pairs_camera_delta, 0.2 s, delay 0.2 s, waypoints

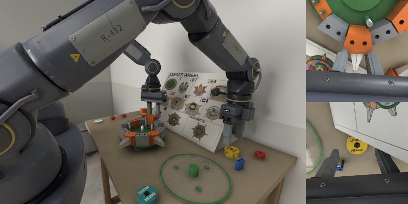R 270 121 478, 2 97 24, 85 -14 51, 65. L 4 67 671, 1 97 24, -89 -10 45, 29. Base. Camera 300, -2 -97 -24

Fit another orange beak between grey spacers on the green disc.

R: position x=+0 y=+0 z=+0 | L: position x=+0 y=+14 z=+3 grip=-27
